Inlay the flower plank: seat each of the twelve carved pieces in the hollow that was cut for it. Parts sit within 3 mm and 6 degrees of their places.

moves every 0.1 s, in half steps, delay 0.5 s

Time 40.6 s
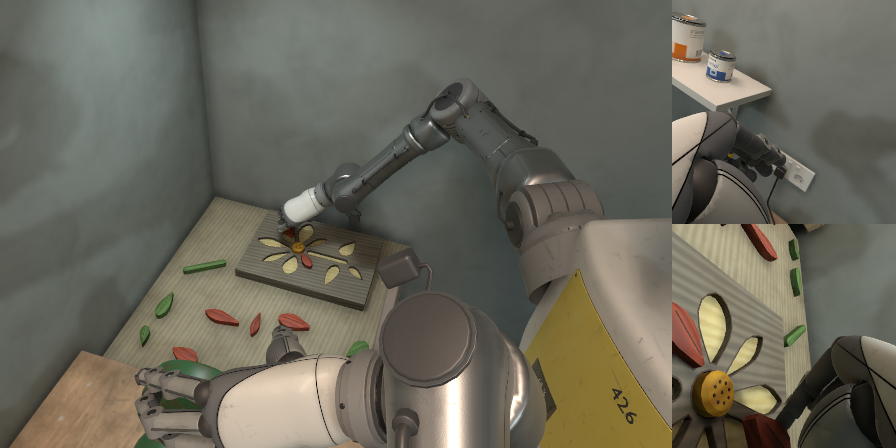C543 R487744496468585543418498443018t514525634i517570636m507548568r489547560e574632471 L482603309457560568584499554104t509510633i525388635m506387635r489387631e520584204

R503500497502498501500t498512498
R503510497504498501500t498513497
R504516498504498501500t498513497
R503514497t498513497
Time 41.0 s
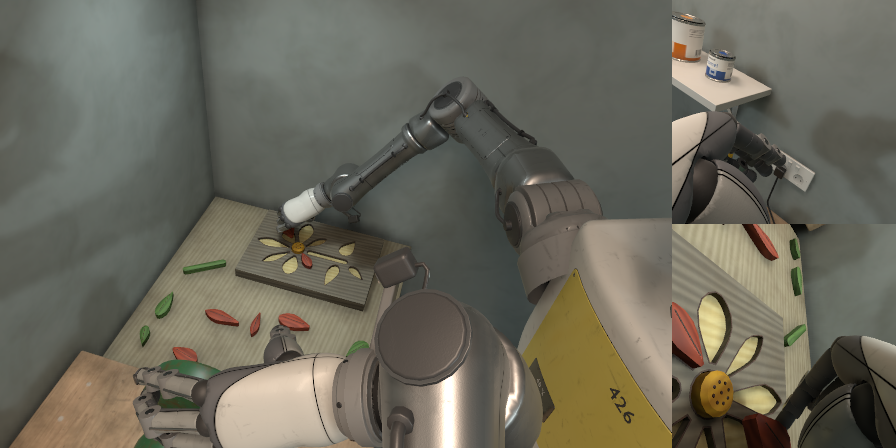C543 R487744496469585543418499443018t514525634i517570636m507548568r489547560e574632471 L482604309457560567584499554104t509510633i525388635m506387635r489387631e520584204

R503512497t498512497
R503506497497500500500t498512497
R503502500494500498500t498512498
R503500500493500496500t498512498
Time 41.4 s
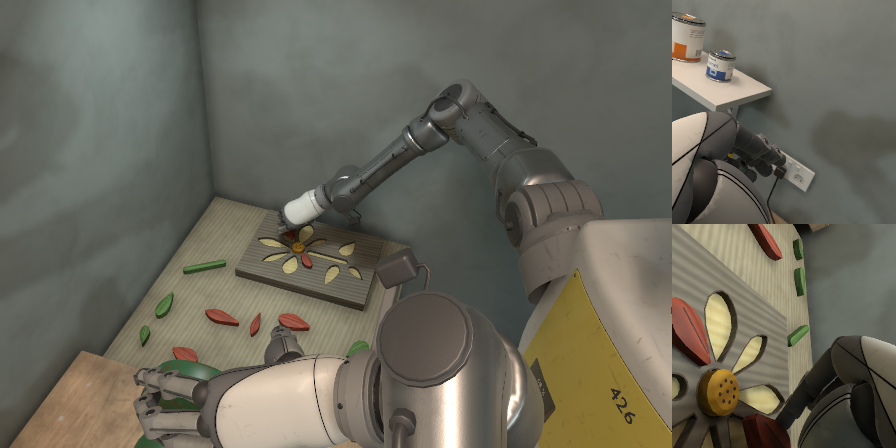C543 R487746496468584545418499443018t514525634i517570636m507548568r489547560e574633471 L482604309457560568584499554104t509510633i525388635m506387635r489387631e520584204

R501502496490500494500t498512498e481502497
R500502497487500494500t498513497
R500500500485500493500t498513497
R499498502487500494500t498512497
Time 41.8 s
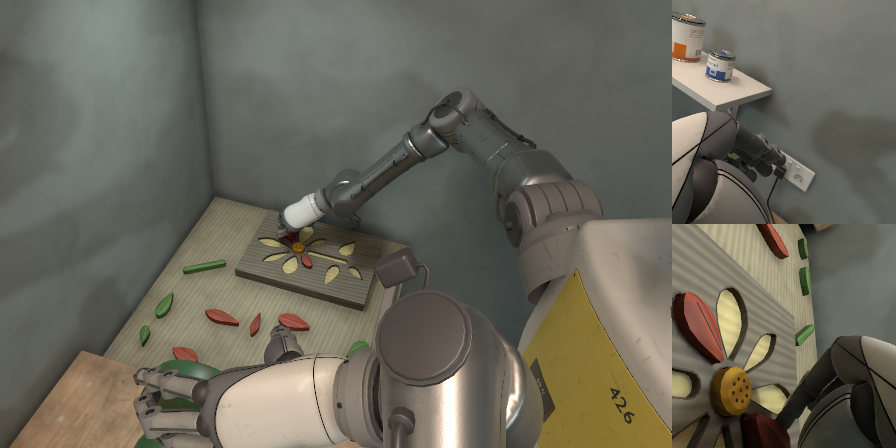C543 R487748496468584543418499442018t514525634i517570636m507548568r489547560e575637470 L482604309457560568584499554104t509510633i525388635m506387635r489387631e520584204

R500498500490500494500t498512497
Rt498512497
Rt498513497
Rt498513497
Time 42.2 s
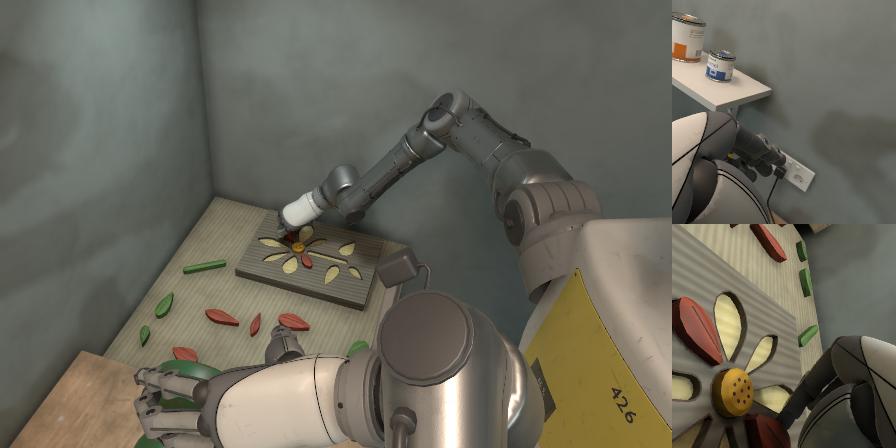C543 R487750496472589537418498442018t514524634i517570635m507548568r489547560e572637470 L482604309457560567584499554104t509510633i525388635m506387635r489387631e520584204

Rt498513498
Rt499506499i501495499
R501498498498500499500t500499500i500499500
Ri500501500
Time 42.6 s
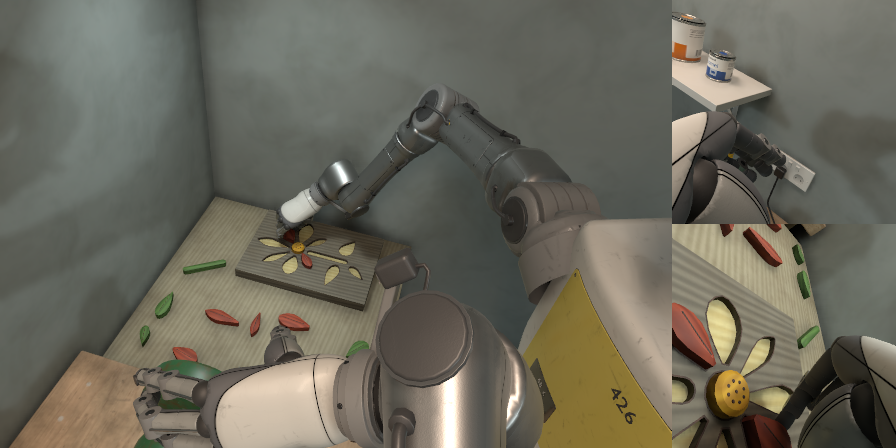C543 R487750496475592531418498442019t514524634i517569635m507548568r489547560e566634469 L482604309457560568584499554104t509510633i525388635m506387635r489387631e520584204

hold
Rt500499500i500501500
Ri500501500
Rt499495500i500506500m500500501
Rt499493500i500512500m500499506r500498505
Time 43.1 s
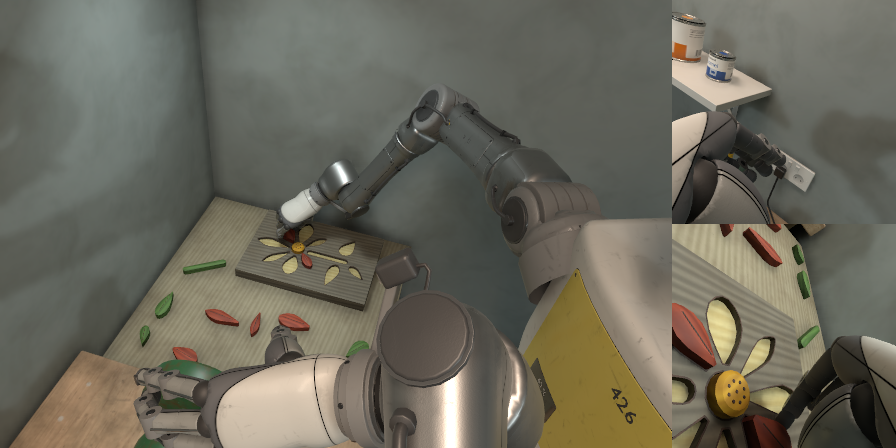C543 R487750496475592531418498442019t514524634i517570636m507548568r489547560e565634469 L482604309457560568584499554104t509510633i525388635m506387635r489387631e520584204

R501490498t499493500i500512500r500497507
R503482497t499497500m500500507r500497507
R504466498m500500506r500499506
R504450498t500502500m500500505
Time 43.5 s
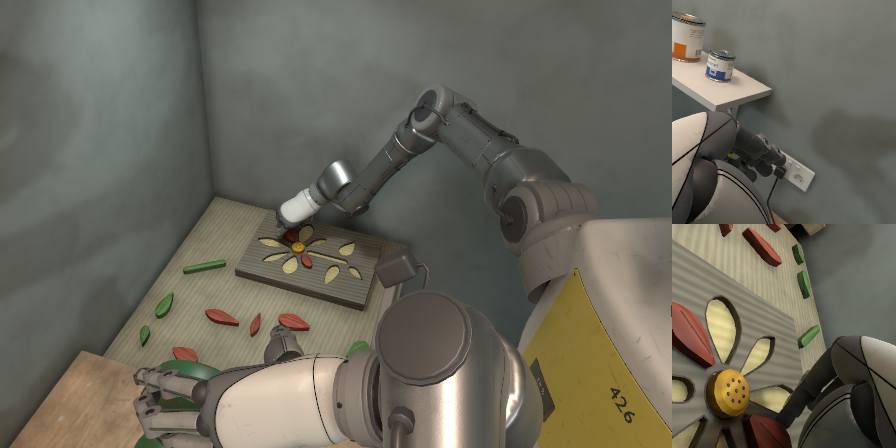C543 R487750497476592530418498442022t514522634i517571636m507548568r489547560e565634469 L482604309457560567584499554104t509510633i525388635m506387635r489387631e520584204

R504438498
R501438496i499500500m500500502r500500501
R504450495
R503468497
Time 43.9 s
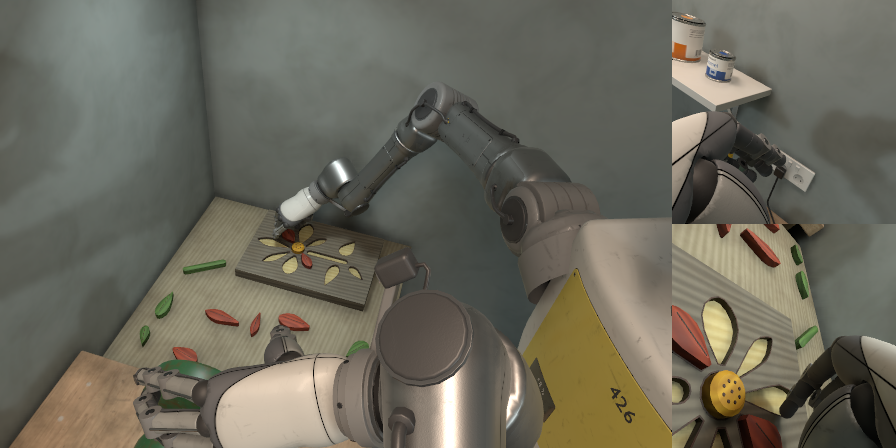C543 R487748497476592531418498442035t513515634i517584636m507547574r489544567e565633469 L482604309457560567584499554104t509510633i525388635m506387635r489387631e520584204

R503482497
hold
hold
hold
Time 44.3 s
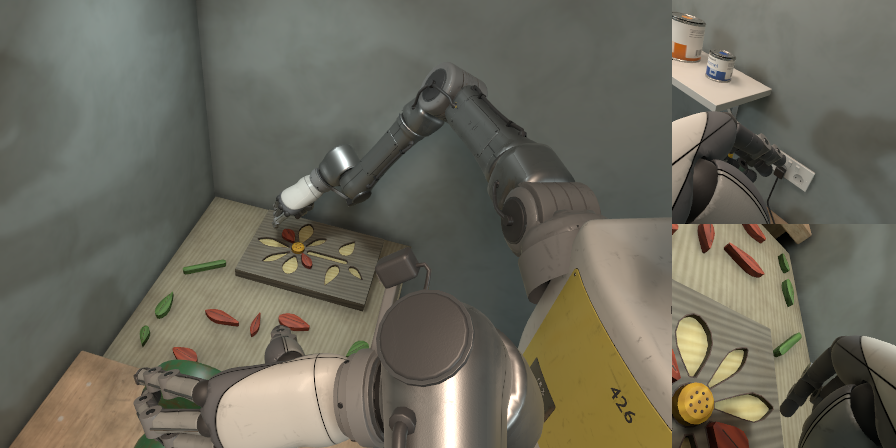C543 R487737497476592531418498442033t513517634i517585636m507547580r489544571e567623471 L482604309457560568584499554104t509510633i525388635m506387635r489387631e520584204

hold
hold
R504496495
hold
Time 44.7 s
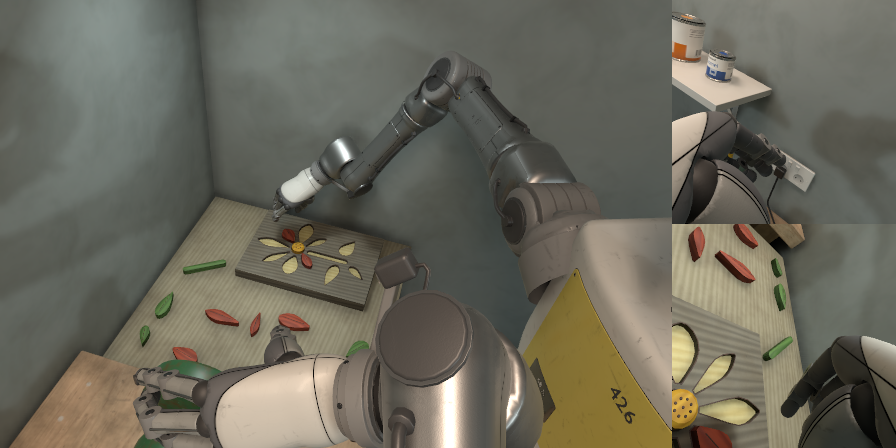C543 R487733497476592531418498442033t513517634i516585636m507547580r489544571e568619471 L482604309457560568584499554104t509510633i525388635m506387635r489387631e520584204

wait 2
R498500493499502502500
R478506486492512501500
R440518469479526500500
R394526446465542501500
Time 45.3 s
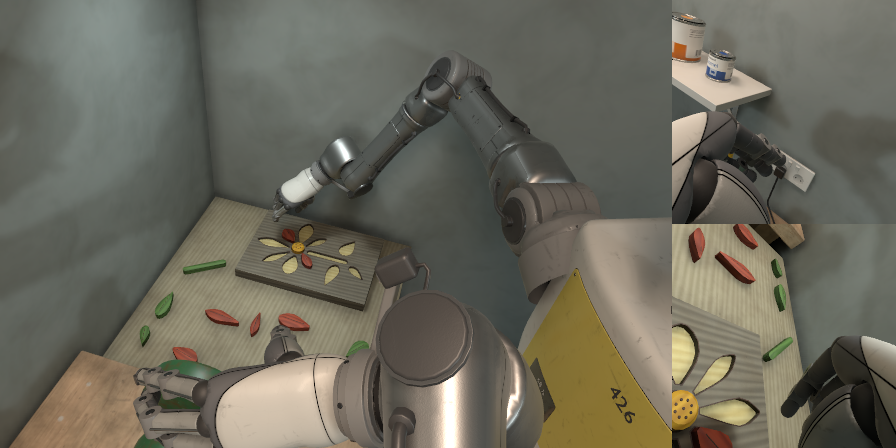C543 R487733496476592530418498442033t513517634i516585636m507547580r489544571e568618471 L482604309457560568584499554104t509510633i525388635m506387635r489387631e520584204

R356532416450556499500
R331526386439566497500
R318514359431568494500
R327500346428562491500e397592433
R348486345433552489500e394564427
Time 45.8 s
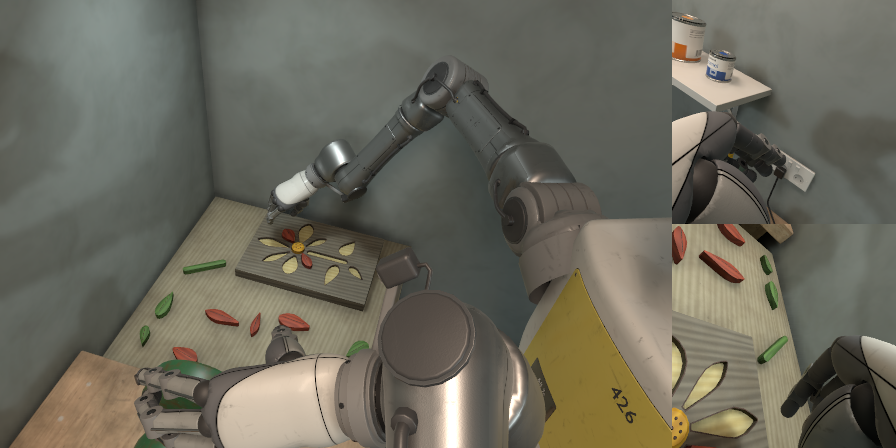C543 R482735494478594526414494450033t513517634i516585636m507547580r489544571e565623471 L482603309457560567584499554104t509510633i525388635m506387635r489387631e520584204

R381478366447540488500e414546434
R425480404464528490500e441532452
R465486452483514496500
hold
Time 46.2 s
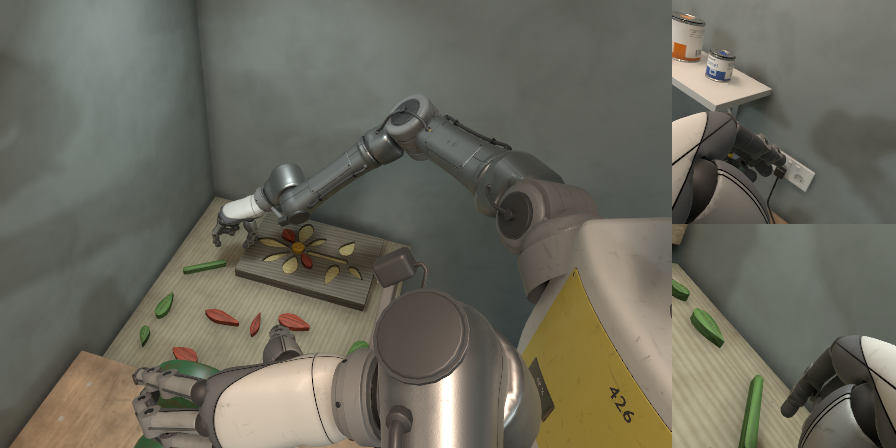C543 R449742470485599493401485497033t513517634i516585636m507547580r489544571e550643463 L481604309457560567584499554104t509510633i525388635m506387635r489387631e520584204

R503496497
hold
Rt500499500i501499500
R501504493t500502500i500495500
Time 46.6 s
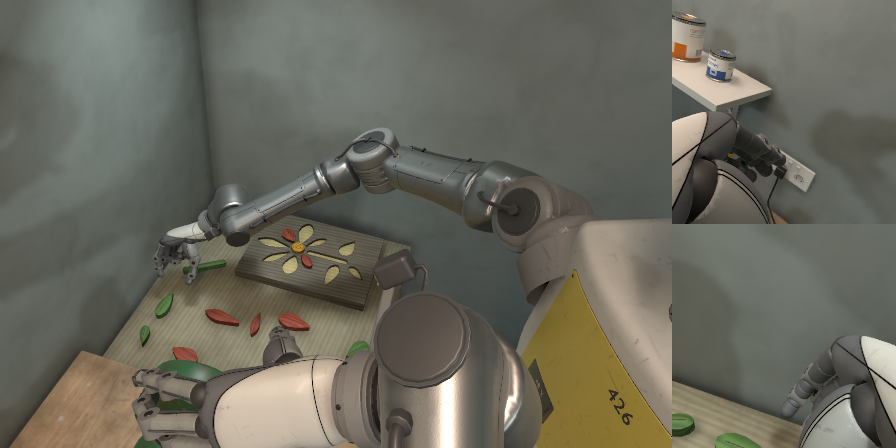C543 R423739442486590459405499530033t513517634i516585636m507547580r489544571e533652451 L481604309457560567584499554104t509510633i525388635m506387635r489387631e520584205

R498518490t500504500i500494500
R493532486i500495500
R490540484t500503500i500494500
R490544484t500503500i500494500
